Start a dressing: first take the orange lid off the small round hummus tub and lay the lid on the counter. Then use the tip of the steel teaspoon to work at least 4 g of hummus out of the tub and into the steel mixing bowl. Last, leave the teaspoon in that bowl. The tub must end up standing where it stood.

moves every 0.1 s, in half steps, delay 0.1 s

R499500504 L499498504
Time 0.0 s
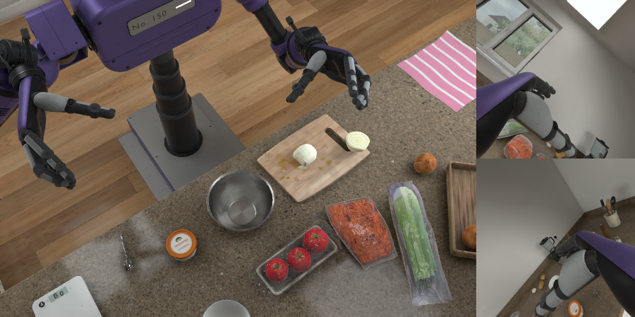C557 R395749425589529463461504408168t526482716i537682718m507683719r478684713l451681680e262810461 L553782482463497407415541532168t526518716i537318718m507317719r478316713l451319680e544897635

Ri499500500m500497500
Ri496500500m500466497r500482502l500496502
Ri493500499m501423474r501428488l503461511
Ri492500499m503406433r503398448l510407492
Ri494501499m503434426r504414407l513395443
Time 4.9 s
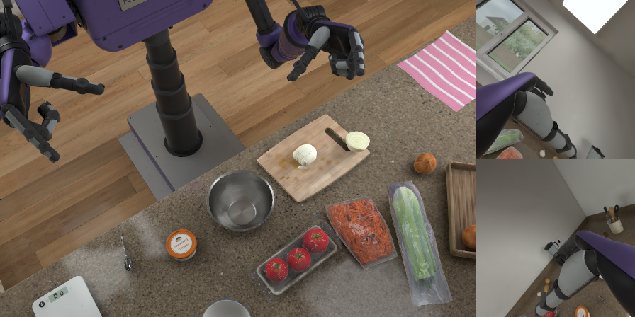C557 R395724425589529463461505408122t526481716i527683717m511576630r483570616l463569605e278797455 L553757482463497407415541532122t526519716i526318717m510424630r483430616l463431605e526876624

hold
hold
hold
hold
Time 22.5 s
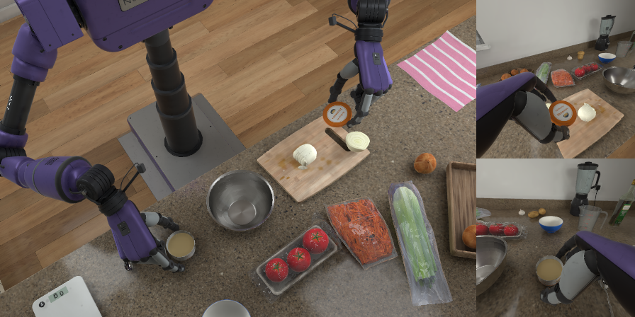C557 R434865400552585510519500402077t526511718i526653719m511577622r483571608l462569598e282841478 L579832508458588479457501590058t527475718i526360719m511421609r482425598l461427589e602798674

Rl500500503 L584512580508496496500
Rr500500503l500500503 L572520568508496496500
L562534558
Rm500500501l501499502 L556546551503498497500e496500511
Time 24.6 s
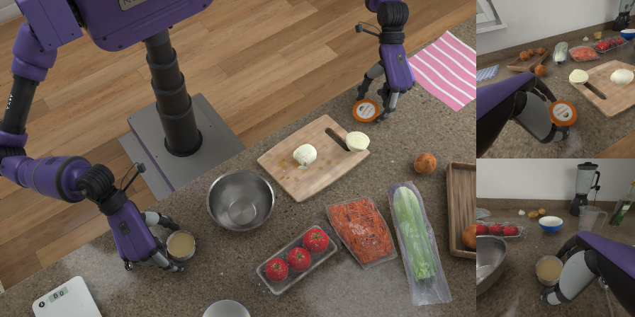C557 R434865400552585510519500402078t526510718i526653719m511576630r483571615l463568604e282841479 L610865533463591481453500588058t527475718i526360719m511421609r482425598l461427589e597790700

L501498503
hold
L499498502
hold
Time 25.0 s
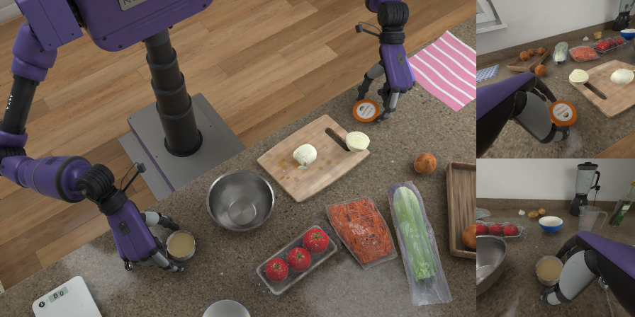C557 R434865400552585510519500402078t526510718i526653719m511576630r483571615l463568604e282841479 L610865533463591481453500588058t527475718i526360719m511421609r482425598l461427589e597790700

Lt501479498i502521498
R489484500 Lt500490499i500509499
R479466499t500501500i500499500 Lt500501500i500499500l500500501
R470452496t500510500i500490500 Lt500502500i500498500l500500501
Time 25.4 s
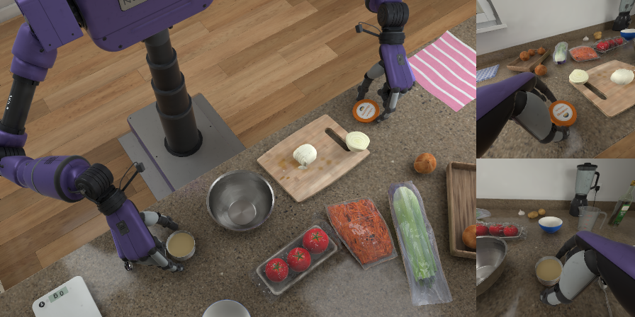C557 R433863400552585509519499402078t526510718i526653719m511576630r483571615l463568604e281841478 L610865533463591481453500588059t527475718i526360719m511421609r482425598l461427589e597790700

R466450494t500511500i500488500 Lt500503500i500498500l501500500
R468452495499494502500t500511500i500488500 Lt500503500i500497500l501500500
R465456496497488503500t500510500i500488500 Lt500510500i500491500m500502507r500503504l501501503
R467466497495482502500t500509500i500488497 Lt500512500i500490500m500501510r500502507l502505506
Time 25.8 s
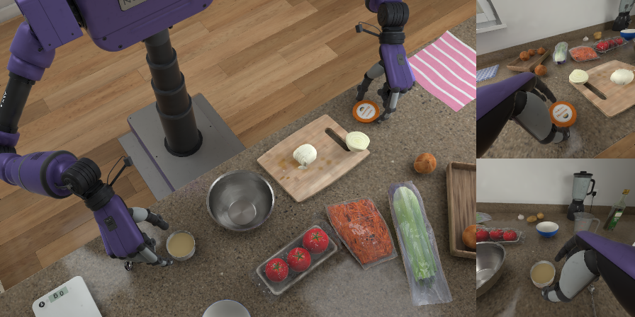C557 R427853399551585510521498402060t526522718i526640719m511576630r483571615l463568604e276835477 L610864533463591481453500589064t527479718i526356719m511421610r482425598l461427590e597790699

R468478500494476504500t500509500i501488491 Lt500509500m500501510r501505508l502505507
R470490500492470506500t500509494i502488483 L504484506m500500510r501502510l501502508
R470492502490464505500t500510488i502489482 L514466509m500501509r501501508l500500506
R466496505487460506500t501508486i502490488 L521448514m500501508r499499506l500499505
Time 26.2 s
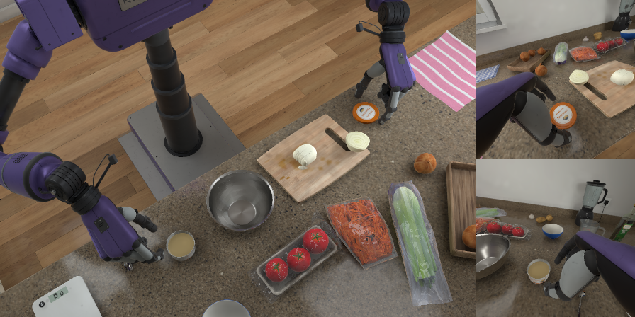C557 R421849399545588514541494409038t527535715i528622705m511576630r483571615l463568604e269826475 L611863533463591481453500588078t527489718i526347719m511423624r483430610l462432599e597790700

R463494504485458505500t500502495i502490496 L520440515r499500504l501500503
R465496505485456505500t500501499i501494500 L519438517l501500503
R465498505485454505500t501506496i500495500 L515440518
R466498507485454507500t502513490i500495500 L509436522r500500501
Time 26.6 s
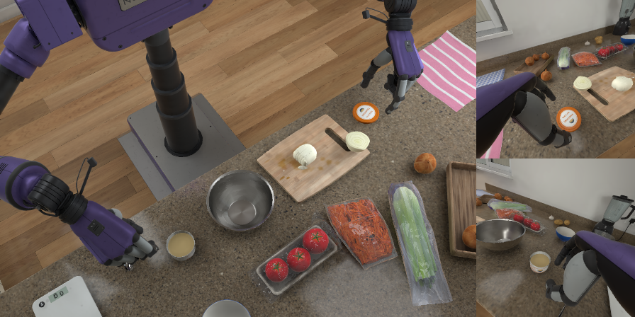C557 R413849401534592518570488429028t527540706i530612698m511576630r483571615l463568604e262818474 L615850536463591480453500588078t527490718i526347719m511424629r483430615l463431604e598785702

R466498507485456507500t502512491 L504428525
R466498507487456508500t501508495 L499424527
R465500509487454508500 L496426528
R465500509487454508500t500503500 L498438525
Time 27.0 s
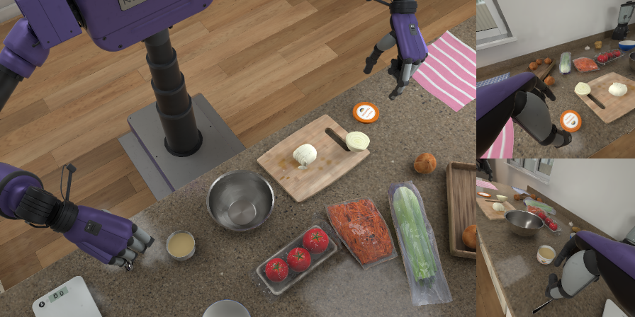C557 R405849402522596516591486460012t529553696i530608698m511576630r483571615l463568604e263814472 L616835541463591480453501588078t527490718i526347719m511424630r483430616l463431604e597779706

R465500509486454510500t500504500i500498499 L497452520
R467500510488454511500t500499500i500499500 L497472514
R468502512488454511500t500500499i500497499
R469502510488458511500t501504498i501494497m500500496r500500497l500501497
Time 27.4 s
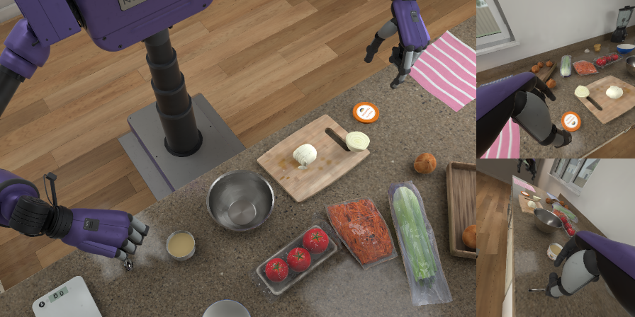C557 R398850404511599510599489496010t529555696i530607698m511576630r483571615l463568604e266813469 L615826544464591480453500588078t527490718i526347719m511424629r483430616l463431604e596774709

R472504507488464511500t500501500i500499500m499500500r499500500l501500500
R476506508490470509500t500502501i500502501
R478512509493474508500r500500502
R481520506495478507500l500500501
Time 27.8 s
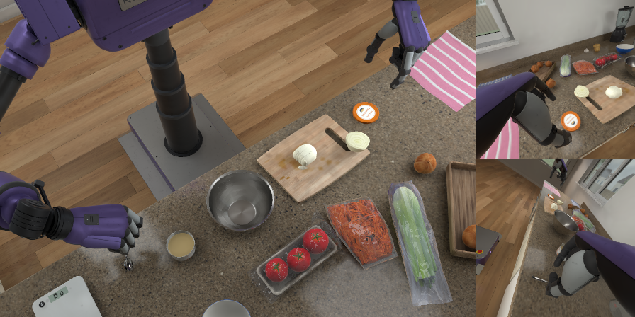C557 R392851405504600503597496523007t529557696i531606698m511576629r482570615l463568604e270812466 L616827544463591481453500588078t527490718i526347719m511424630r483430616l463431604e596775709

R485528505496480505500
R490538505499486504500m499500500
R492542504i501500500
R495542502499500502500
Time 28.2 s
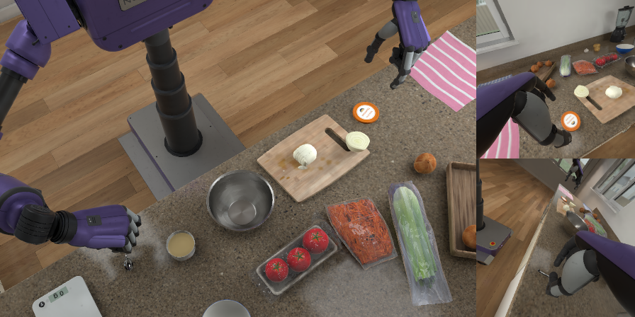C557 R390858406501600500594499535007t529558696i531607698m510576630r483570616l463568604e272813465 L616827544463591481453500588078t527490718i526347719m511424630r483430616l463431604e596775709

R497538501
R499526504
hold
R497498501
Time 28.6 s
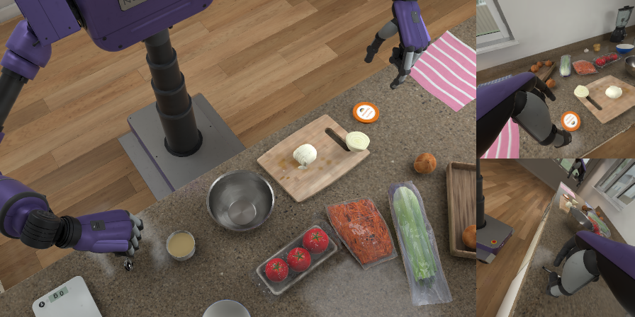C557 R389866406500600500594500535007t529558696i532607698m510576630r483570616l463568604e272816467 L616827544463591481453500588078t527490718i526347719m511424630r483430616l463431604e596775709

hold
hold
R497502501
R498506499500502500500
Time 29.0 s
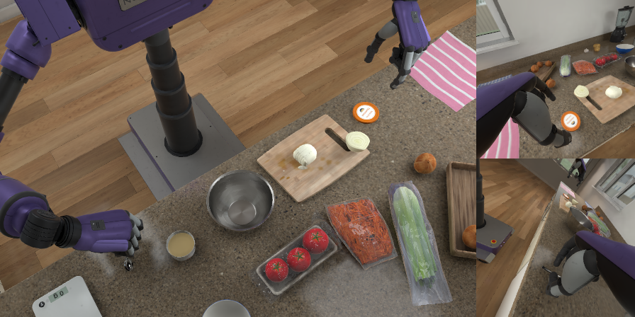C557 R389865406500600500594500535007t529558696i532607698m510576630r483570616l463568604e271816467 L616827544463591481453500588078t527490718i526347719m511424630r483430616l463431604e596775709

R498510499
R496510499500502500500
R496510501
R497510501
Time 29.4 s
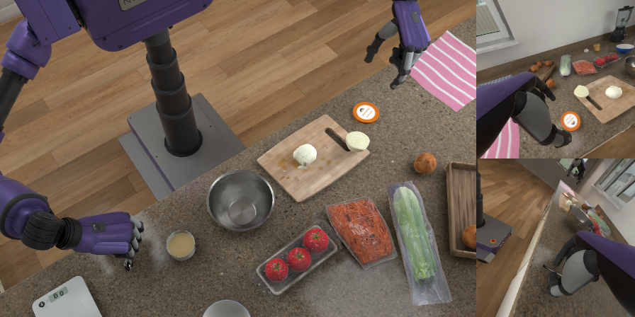C557 R389868405500600500594500534007t529558696i532607698m510576630r483570616l463568604e272816467 L616827544463591481453500588078t527490718i526347719m511424630r483430616l463431604e596775709

R497510501
R497508501
R499508502
R499506502
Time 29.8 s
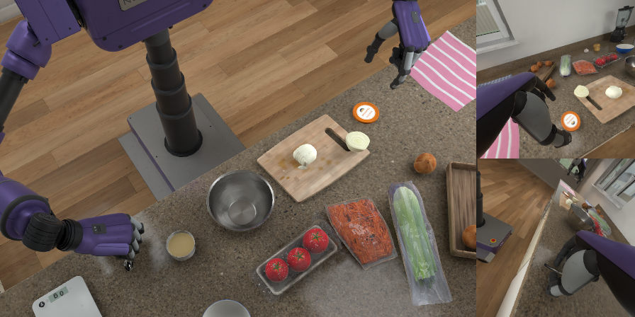C557 R389870405500600500594500534007t529558696i532607698m510576630r483570616l463568604e271817467 L616827544463591481453500588078t527490718i526347719m511424630r483430616l463431604e596775709

R499506502
R497504501
hold
R499498504i499501501 L497498501
hold
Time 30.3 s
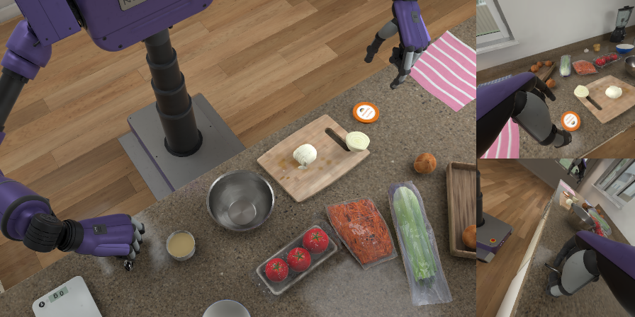C557 R389871405500600500594500534007t529558696i532606697m510576630r483570616l463568604e272818468 L616827544463591481453500588078t527490718i526347719m511424630r483430616l463431604e596775709

R497500501
Ri498500501
R497500501
hold
Rt500503500i500498500m499500501
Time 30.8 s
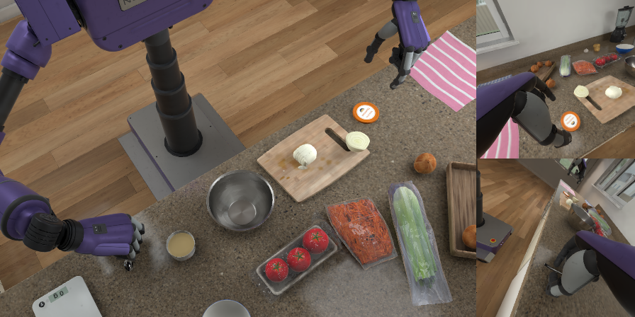C557 R389871405500600500594500534007t529558696i531606698m510576629r483570616l463568604e271817468 L615827544463591481453500588078t527490718i526347719m511424630r483430616l463431604e596775708

Rt500505500i502495500
R496500501i503495500
R496500501t500504500i502495500m499501500
Ri501495500
Rt500502500i501495500
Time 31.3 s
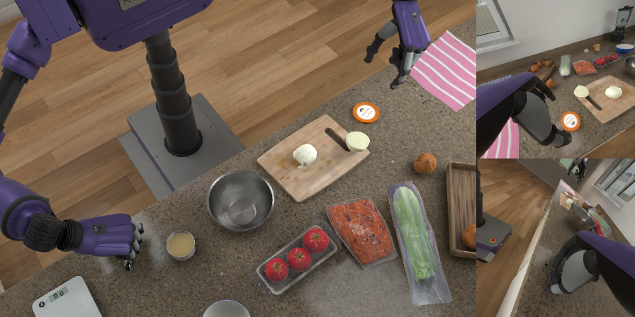C557 R389871405500600500594500534000t529563696i533601698m509576630r483570616l463568604e271817468 L615827544463591481453500588078t527490718i526347719m511424630r483430616l463431604e596775708

Rt500503500i501495500
Rt500504500i501495500
Rt500504500i500495500
Rt500505499
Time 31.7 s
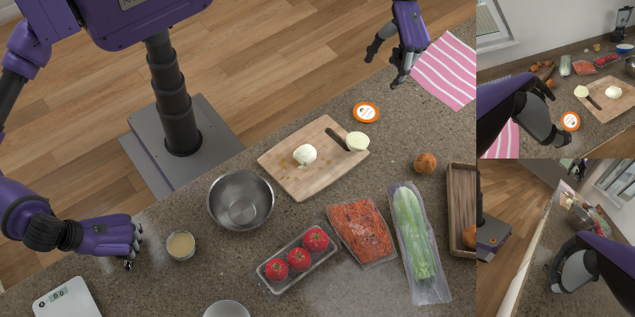C557 R389871405500600500594500534000t529566696i535596698m508576630r483570616l463568604e271817468 L615827544463591481453500588078t527490718i526347719m511424630r483430616l463431604e596775708

Rt500505499
Rt500503498i499497498m501500499r500500499l500500499
Rm501500497r500500497l501500497
Rt500503499i499495498m501500495r500501495l501501496
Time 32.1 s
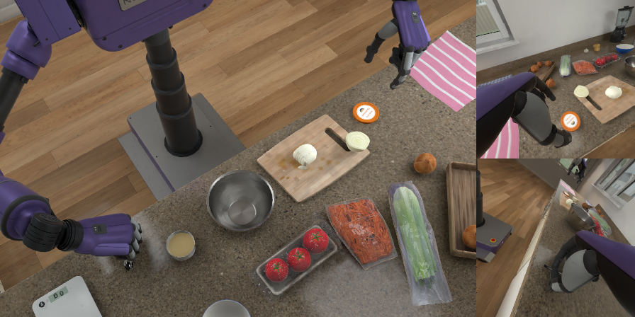C557 R389871405500600500594500534000t529570696i534593698m509576629r483570616l463568604e271817468 L615827544463591481453500588078t527490718i526347719m511424630r483430616l463431604e596775708

Ri500496499l501501496
R499498504i500497499m501500497r500501497
R497494501
R497488501
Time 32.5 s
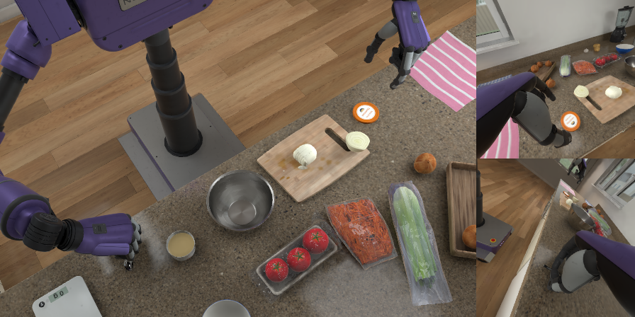C557 R389871405500600500594500534000t529569696i533592698m510576624r483571611l463569600e271817468 L615827544463591481453500588078t527490718i526347719m511424630r483430616l463431604e596775708

R498482499i500497499m500500499r499500499
R497480501
R497470501l500500499
R497458501t501504498
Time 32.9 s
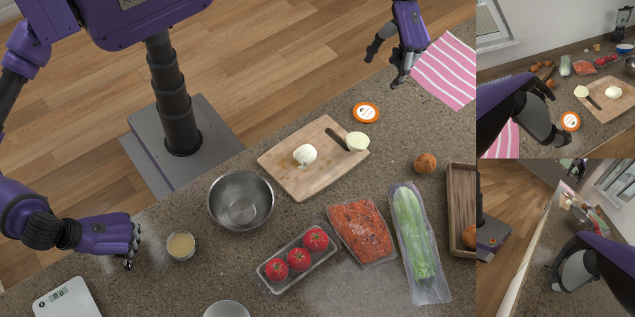C557 R389868405500600500594500534000t529570696i533592698m511577623r483571610l463569599e271816467 L615827544463591481453500588078t527490718i526347719m511424630r483430616l463431604e596775708

R499442502
R503432503502502501500
R515432505509504503500
R532440507518506504500
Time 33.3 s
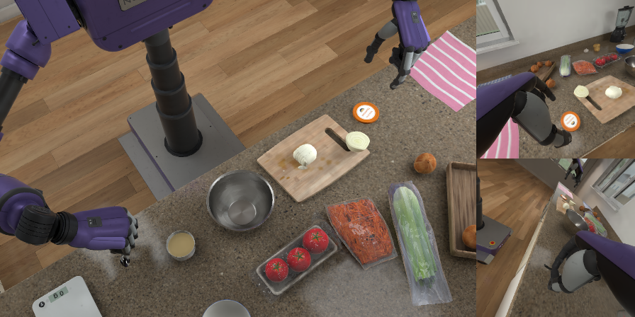C557 R389856405500600500594500533000t529570696i533592698m511577623r482571609l462570599e272813465 L615827544463591481453500588078t527490718i526347719m511424630r483430616l463431604e596775708

R552454510528508505500
R568464511536512506500
R581474516542514508500
R590478517543514511500
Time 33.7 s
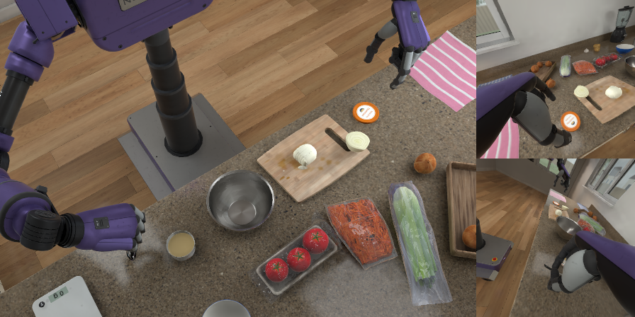C557 R400845408497598521596497527000t529570696i533592698m511577623r482571609l462570599e288813457 L615827544463591480453500588078t527490718i526347719m511424630r483430616l463431604e596775709

R591480519543516511500
R590480521544516509500
R588480522544516509500
R586484522542516508500 L499498504
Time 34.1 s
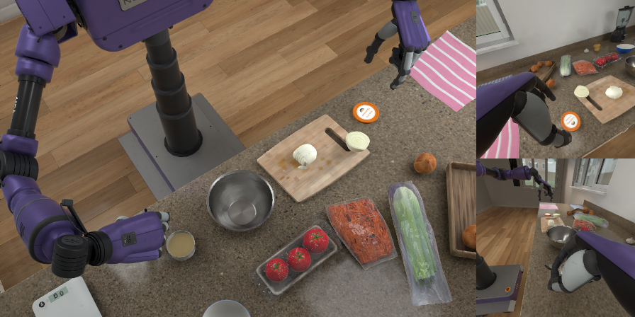C557 R419840413495584555599496515000t529570696i533592698m511577623r482571609l462570599e313814449 L615827544463591480453500588078t527490718i526347719m511424630r483430616l463431604e596775709

R576486518533516507500
R561490519527514507500e576494495
R542490515518510504500
R526494511510508501500
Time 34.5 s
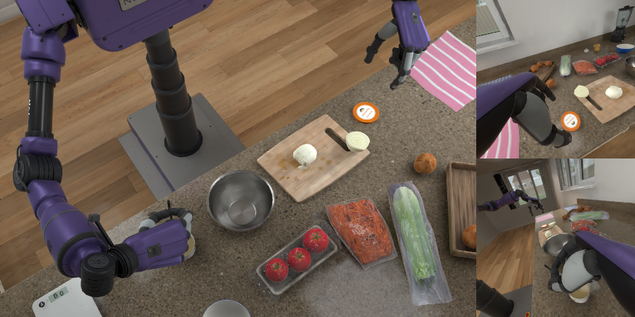C557 R435835418496563577600500505000t529570696i533592698m511577623r482571609l462570599e330815448 L615827544463591481453500588078t527490718i526347719m511424630r483430616l463431604e596775709

R513498507504506499500
hold
hold
hold
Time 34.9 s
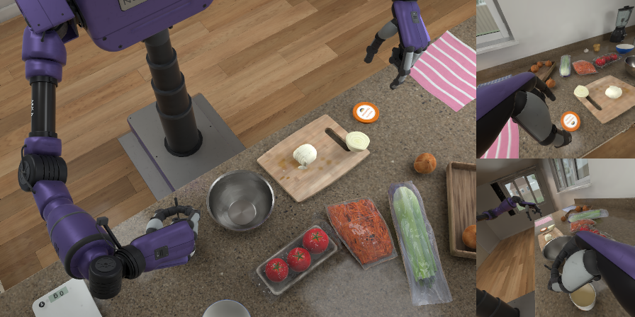C557 R439834419498558581600501502000t529570696i533592698m511577623r482571609l462570599e333815448 L615827544463591481453500588078t527490718i526347719m511424630r483430616l463431604e596775709

hold
hold
R497516503
R495532502503502499500
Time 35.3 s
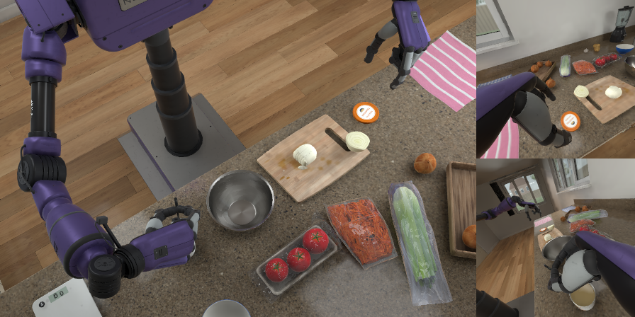C557 R439834419498559581600501502000t529570696i533592698m511577623r482571609l462570599e332815448 L615827544463591481453500588078t527490718i526347719m511424630r483430616l463431604e596775709

R495542502504502499500
R495542502504500499500
R497540503504500499500
R497538503
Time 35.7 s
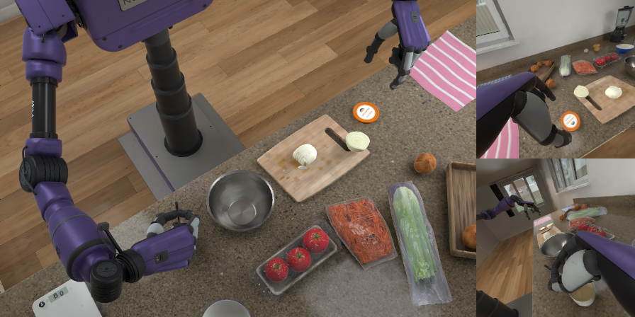C557 R439843419499557582600500501000t529570696i533592698m511577623r482571609l462570599e332819450 L615827544463591481453500588078t527490718i526347719m511424630r483430616l463431604e596775709

R495528502494500500500
R496520501485500499500
R497512501475500500500i500496498m500500499r500501499
R497510501466500499500
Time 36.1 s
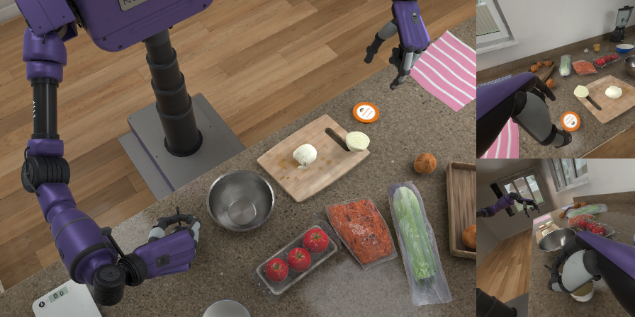C557 R438850419499559581600499501000t529570696i533592698m511577623r482571609l462570599e332821451 L615827544463591481453500588078t527490718i526347719m511424630r483430616l463431604e596775709

R499510497463500498500e482488496
R498512495463502498500
R498514495465502498500
R497514497465502496500
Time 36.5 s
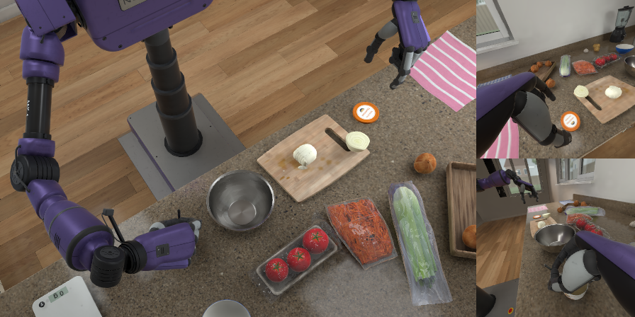C557 R438854417498578563600501502000t529570696i532592698m511577622r483572609l462570598e323820451 L615827544462591481453499589078t527490718i526347719m511424630r483430616l463431604e596775708

R497508503465500496500
R498498512465500496500
R498492518463500496500
R498490518463500496500
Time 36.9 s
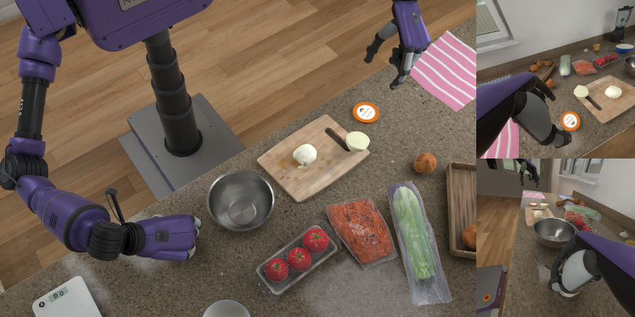C557 R438858415499592539600501501000t529570696i532592698m511577622r483572609l462570598e313821453 L615827544462591481454499589078t527490718i526347719m511424630r483430616l463431604e596775708

R498486512463500496500
R495480507465498496500
R497470501469498498500
R499456497473498497500
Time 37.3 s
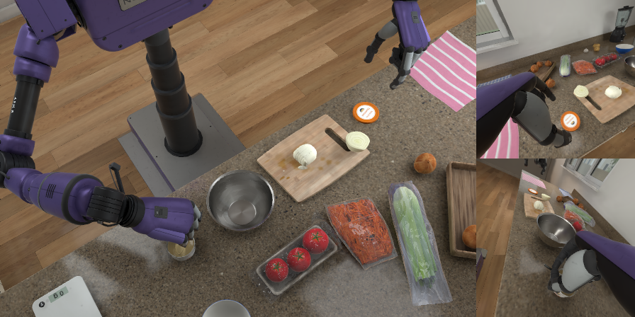C557 R438856416500599510600500501000t529570696i532592698m511577622r483572609l462570598e302820455 L615827544462591481454499589078t527490718i526347719m511424630r483430616l463431604e596775708

R498432499484498498500
R503412503494498498500
R523412519498498499500
R550430539
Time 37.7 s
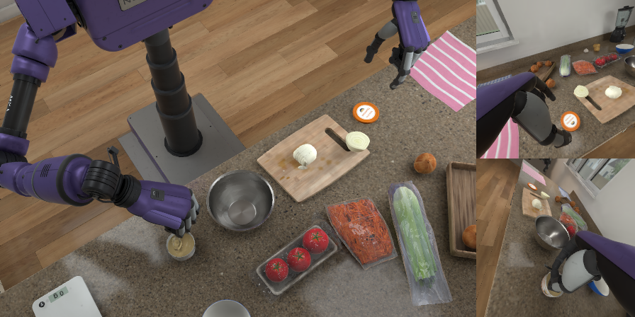C557 R439842414501600495600499501000t529570696i532592698m511577622r483572609l462570598e300815453 L615827544463591481453500588078t527490718i526347719m511424630r483430616l463431604e596775709

R576460556504500501500
R594486565
R598500570504500499500
R599500573504500499500 L499498504
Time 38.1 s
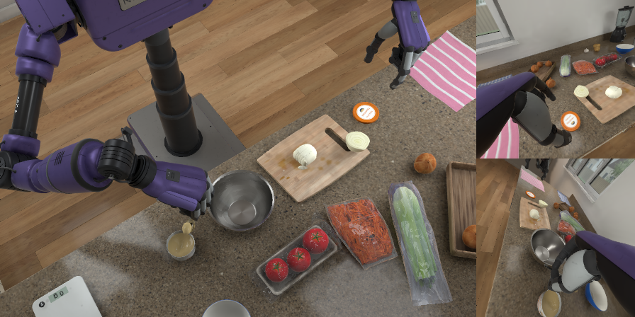C557 R453833424500600497600500501000t529570696i532592698m511577622r483572609l462570598e315813449 L615827544463591481453500588078t527490718i526347719m511424630r483430616l463431604e596775709

R598498572503500497500
R598498570503500497500
R586498564508500496500
R573496553517500495500
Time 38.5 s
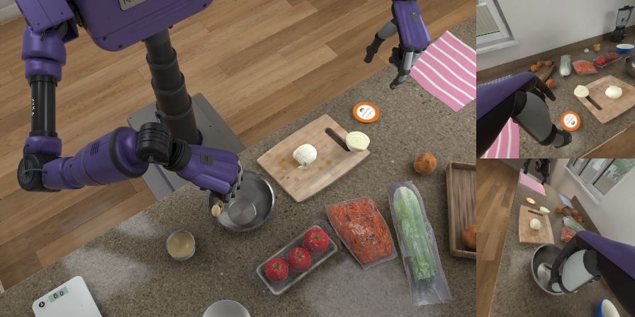C557 R475834439499600501600501500000t529570696i532592698m511577622r483572609l462570598e336814448 L615827544463591481453500588078t527490718i526347719m511424630r483430616l463431604e596774709

R547492535529500495500
R525492519542500496500
R510490508551502494500
R502494501554504496500
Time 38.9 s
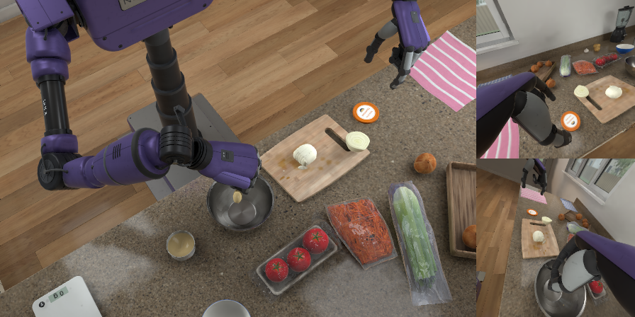C557 R487832448498598521600501501000t529570696i532592698m511577622r483572609l462570598e350815449 L615827544463591481453500588078t527490718i526347719m511424630r483430616l463431604e596774709

R499494497556502498500
R498496495556502498500
R500500487555502500500
R499506478554502502500
